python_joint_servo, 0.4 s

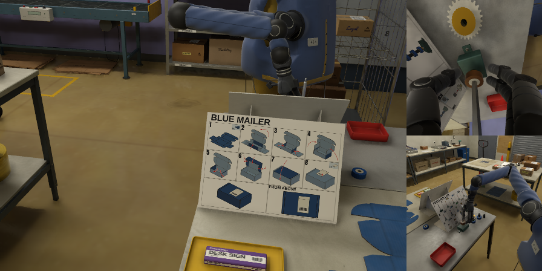R joints 42 104 -37 134 -69 10 14, 488 -528 850, 25 18 -95, -42 90 6, 55, tips 0 -40 177, 15 38 178, -15 39 178. Torso joints 500. Base. Camera 1493 -1711 1529, -72 51 -47, 57 82 2
arm.servo_j([0.740, 1.810, -0.652, 2.341, -1.204, 0.183, 0.252])
arm.gripper.move(0.055)
arm.move_thumb(0.000, -0.040, 0.177)
arm.move_index(0.015, 0.038, 0.178)
arm.move_middle(-0.015, 0.039, 0.178)
torso.move(0.500)
base.move(0.000, 0.000, 0.000)

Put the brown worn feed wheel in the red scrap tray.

arm.servo_j([0.730, 1.701, -0.584, 2.310, -1.301, 0.143, 0.276])
arm.gripper.move(0.056)
arm.move_thumb(0.000, -0.040, 0.176)
torso.move(0.501)
base.move(0.000, 0.000, 0.001)
